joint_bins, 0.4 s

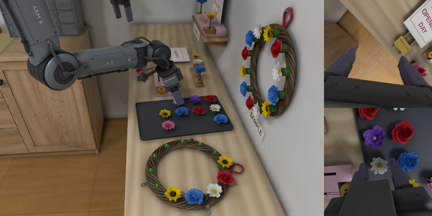R joints 0 3 -25 83 26 -63 15, 470 -156 47, 36 -9 -93, -26 -97 0, 52. L joints 35 64 -54 94 -67 -20 -58, 445 405 176, 14 -7 -99, 27 -96 11, 94. Torso joints 616. Base. Camera 74 -872 644, 33 71 -62, 91 -41 0

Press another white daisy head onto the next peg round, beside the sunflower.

129 125 132 118 122 136 129 127 128 128 128 128 128 128 128 255 128 128 128 128
